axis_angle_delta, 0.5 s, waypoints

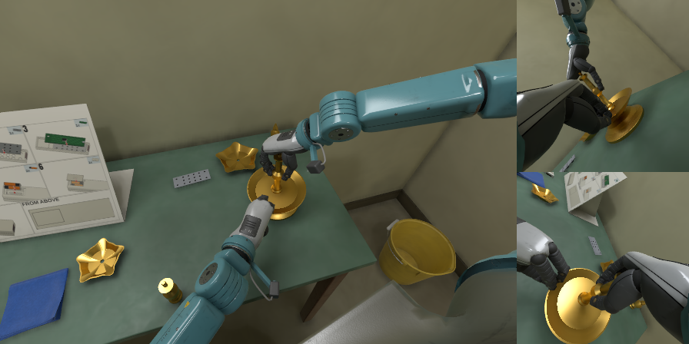R 469 -260 119, 0 0 -100, 86 51 -1, 22, tips 14 26 124, 21 62 125, 5 63 125. L 411 -204 62, 45 -49 -74, -51 54 -67, 0, tips 14 -42 123, 21 -51 125, 4 -50 125. Base. Head -28 49. Camera 140 -36 573, 58 -31 -75, -46 -89 0

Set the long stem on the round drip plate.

right position: 0.1 -0.1 -0.1; rotation: 0.00 -0.01 -1.00 53.3; gripper: 0.7; thumb: 0.5 3.1 -1.1; index: -0.1 -1.9 -0.7; middle: 0.0 -1.2 -0.5
left position: 0.0 0.0 0.0; thumb: 0.2 -0.2 -0.1; index: 0.0 0.4 -0.1; middle: -0.1 0.1 -0.1
base: 0.0 0.0 0.0
